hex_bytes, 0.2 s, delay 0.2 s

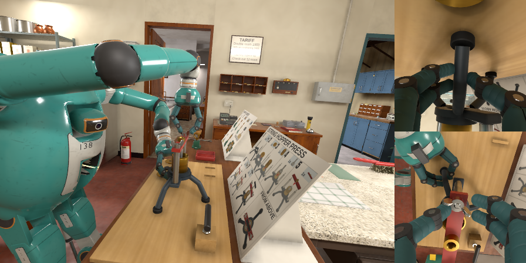R -30 147 673, 1 100 1, 99 -1 11, 25, tips 0 -20 145, 12 22 146, -12 22 146. L -76 333 677, 31 66 -68, 90 1 43, 12, tips 0 15 144, 12 -14 146, -12 -14 145. Base. Camera 395, 2 22 97, 100 -7 0

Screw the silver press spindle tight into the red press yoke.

7F08008187EE7F8C81D5D8007E58088007E58008007E5800800800800800800800FFF800800800800800800800800800800800800
